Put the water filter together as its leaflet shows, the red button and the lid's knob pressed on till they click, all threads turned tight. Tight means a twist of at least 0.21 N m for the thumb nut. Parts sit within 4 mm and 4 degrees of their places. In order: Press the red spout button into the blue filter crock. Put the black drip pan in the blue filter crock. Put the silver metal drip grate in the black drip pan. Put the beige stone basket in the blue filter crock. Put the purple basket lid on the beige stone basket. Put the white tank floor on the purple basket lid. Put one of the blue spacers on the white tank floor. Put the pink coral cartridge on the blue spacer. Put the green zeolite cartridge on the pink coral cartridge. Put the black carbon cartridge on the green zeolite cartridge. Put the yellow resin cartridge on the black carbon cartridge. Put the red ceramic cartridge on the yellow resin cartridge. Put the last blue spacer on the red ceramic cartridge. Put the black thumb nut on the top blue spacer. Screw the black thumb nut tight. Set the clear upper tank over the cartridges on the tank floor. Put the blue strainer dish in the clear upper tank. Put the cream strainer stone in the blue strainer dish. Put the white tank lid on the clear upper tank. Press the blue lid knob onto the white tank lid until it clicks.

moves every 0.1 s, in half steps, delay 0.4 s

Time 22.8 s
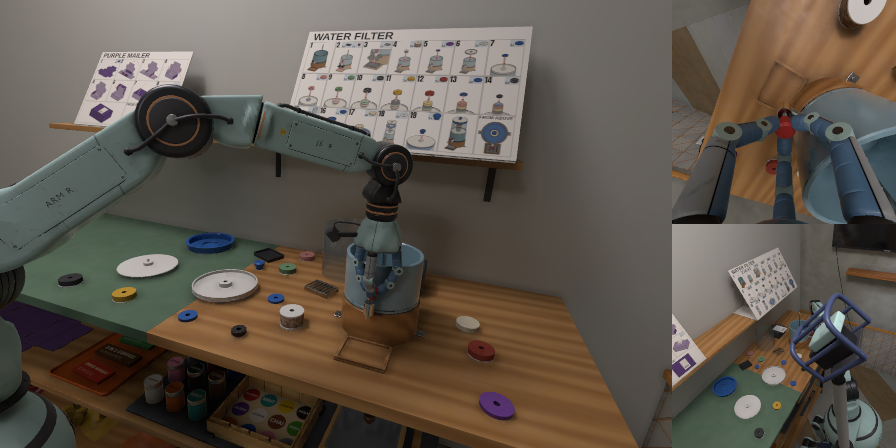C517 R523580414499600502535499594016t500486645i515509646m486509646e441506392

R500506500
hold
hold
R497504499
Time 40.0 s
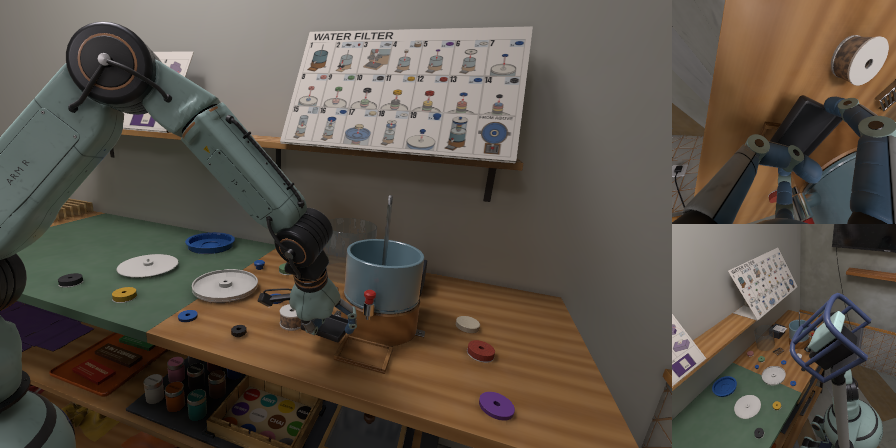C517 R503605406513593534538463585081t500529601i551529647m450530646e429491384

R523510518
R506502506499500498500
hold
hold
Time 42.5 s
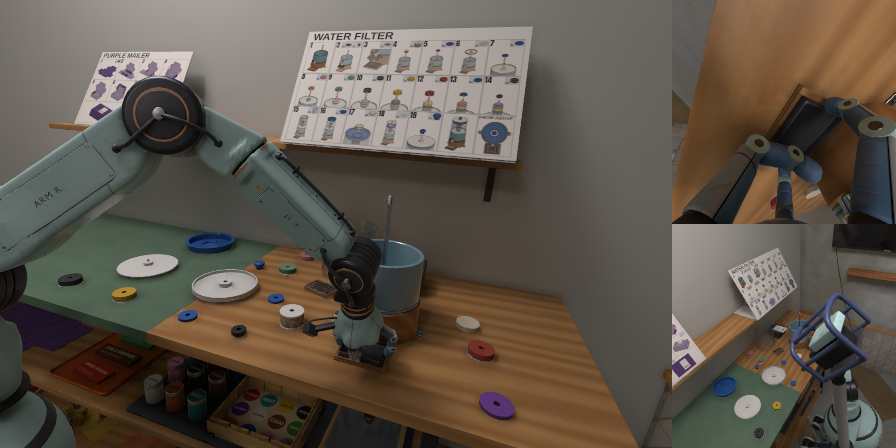C517 R519615405512594532532466589081t500529601i551529647m450530646e442504384

Ri495497500m505496501
Ri495497500
hold
hold
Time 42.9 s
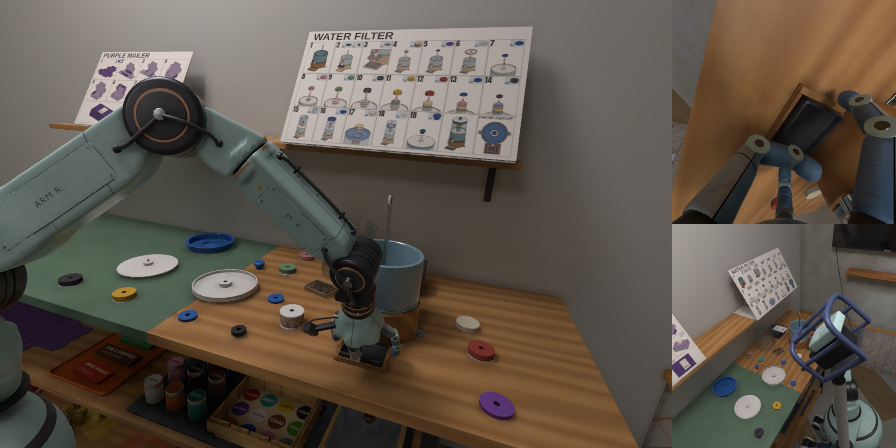C517 R519615405512594531532467589101t500528602i564537646m437537646e442504384

Rt500499497
hold
hold
R498480494
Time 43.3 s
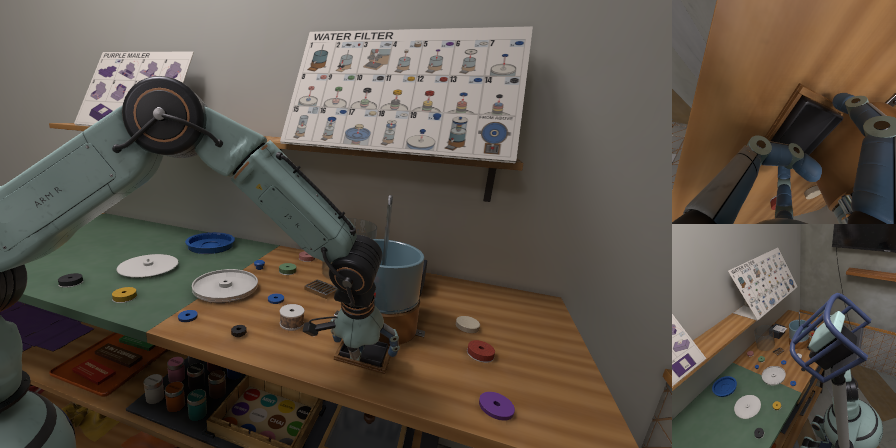C517 R519615405512594531532467589093t500528600i558534646m442534646e442504384

R495462485
R482464472502502499500
R469478466503506501500
R451486487505514503500t500500501
R438490521508522504500
R433492550508526504500t500501501
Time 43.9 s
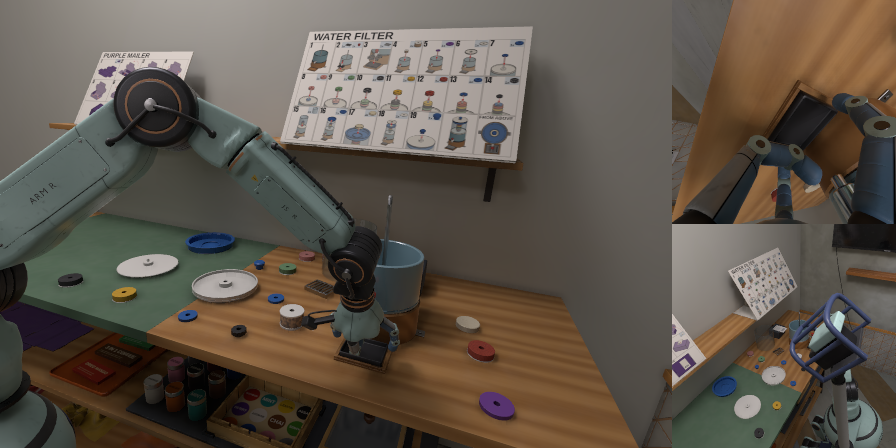C517 R517609401512594531532466588092t500528599i558534646m442534646e439500382

R433492569510528505500t500501501
R436492579510524505500t500501502
R440492584510522505500t500500501
R449494585508516504500t500499498
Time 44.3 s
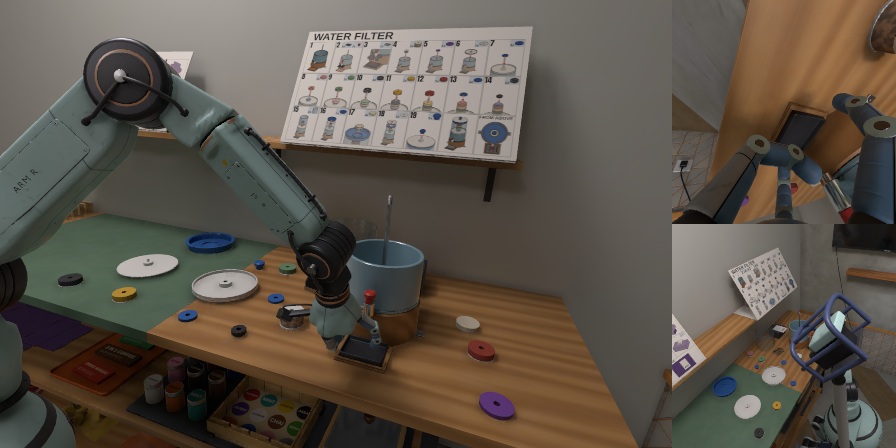C517 R505607405516593534546462581092t500528600i558534646m442534646e429492384

R452494590507512502500
R462494593t500499498
R472496598499502498500
R485496600497498497500
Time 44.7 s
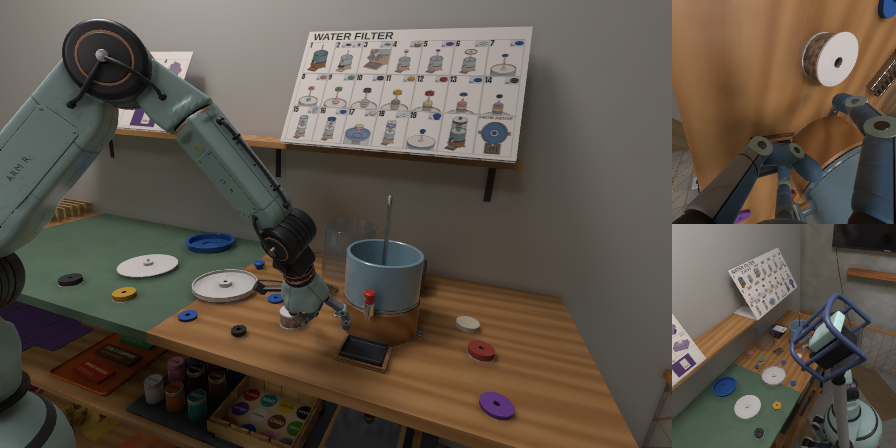C517 R492605423519591538559459569093t500528601i558534646m442534646e419487391

R496498601496496495500
R509502601497496492500
R517506600497496492500t500500501
R525510599496496495500
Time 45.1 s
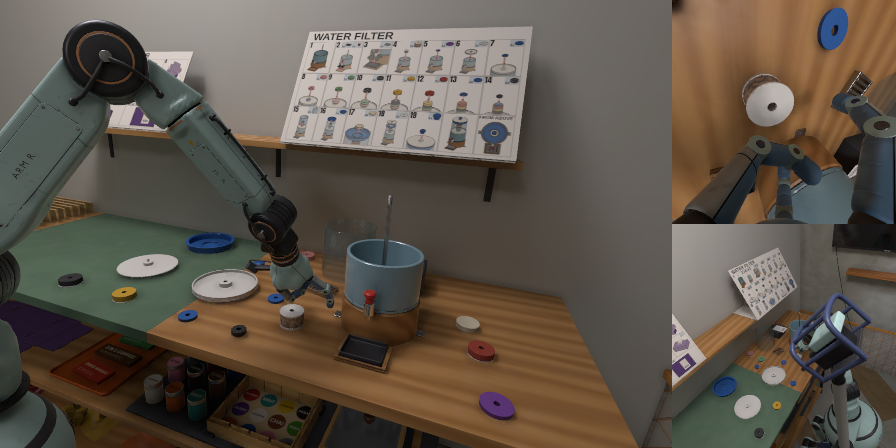C517 R485604445521590537561458567092t500527599i558534646m442534646e414487398

R528518588498496494500t500501501
R521528562498498494500t500501501
R515534537t500501502
R507522515t500500501
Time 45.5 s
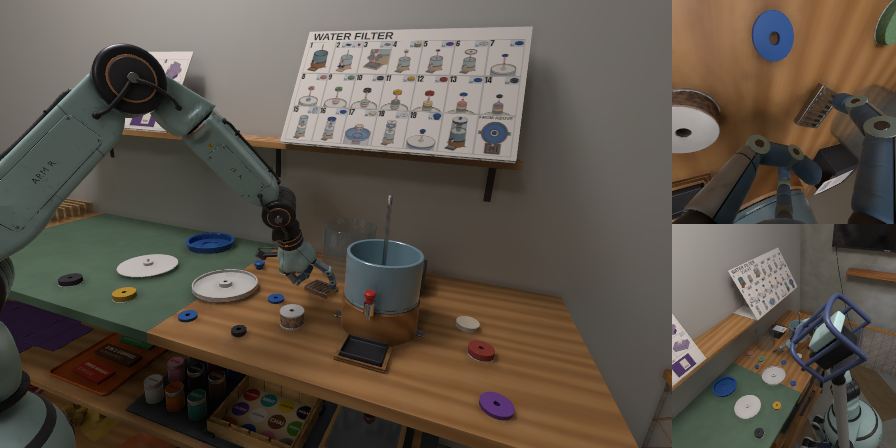C517 R489605467524591535557458571092t500527600i558534646m442534646e417494408

R501508504t500499498
hold
hold
hold
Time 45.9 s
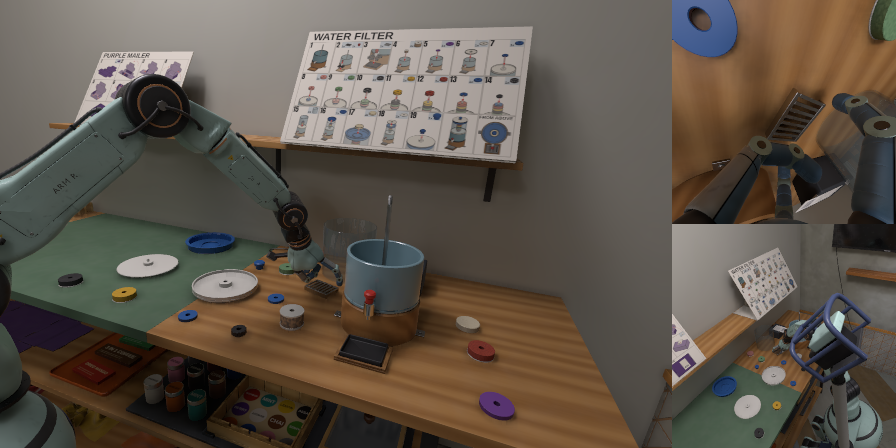C517 R492611476526590534555457572093t500528602i558534646m442534646e421501414

hold
R501514502502498499500
R502526506
R501530504t500500501
R501526502
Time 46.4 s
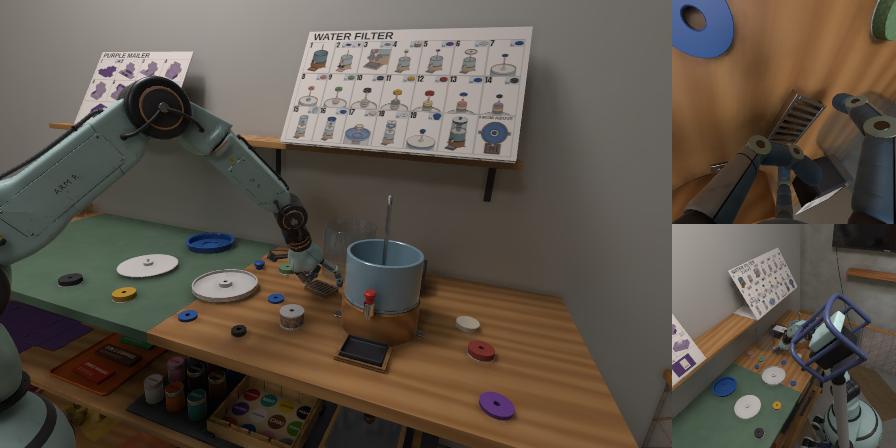C517 R492611476526590534555457571092t500527599i558534646m442534646e421501414

R500514500t500501501
Rt500501501
R500500500t500501502
Rt500500501
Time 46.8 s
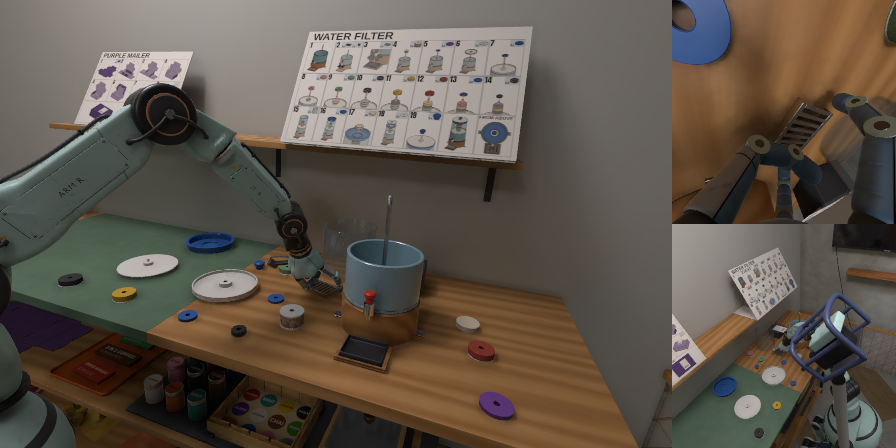C517 R492617477526590535554456572092t500527600i558534646m442534646e423505416

Rt500499498i490494500m508495500
Ri486492500m514492500
Rm513492500
hold
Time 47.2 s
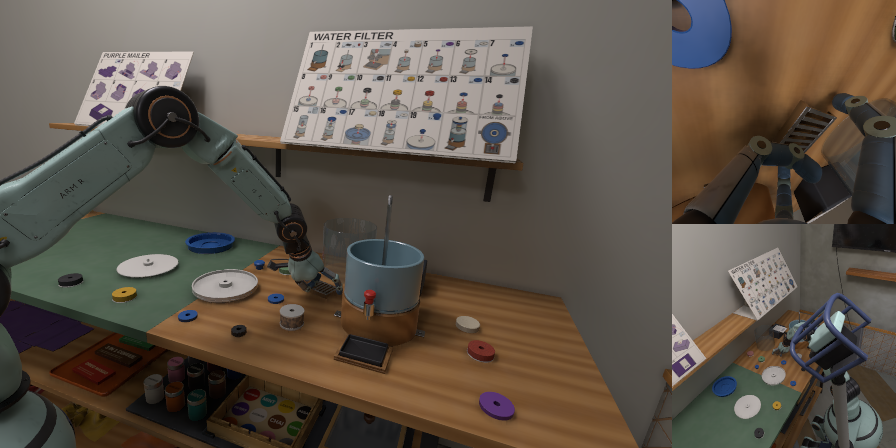C517 R493618477526590535554456572093t500528602i558534646m442534646e423505416

Ri495497500m505497500
Ri492496501m508497500
Ri489496501m511496500
Rt500500501i487496501m514496500
